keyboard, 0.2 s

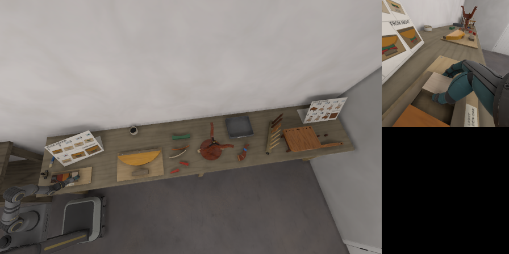R -1084 1728 219, -8 81 59, 99 -1 14, 47, tips 13 8 104, 18 67 105, 4 68 105. Base. Camera 2521, 1 92 39, 100 -1 0

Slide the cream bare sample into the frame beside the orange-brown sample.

> a2 r3 k1 j3 x15 thumb -1 -9 2 index 0 5 1 middle 1 3 0
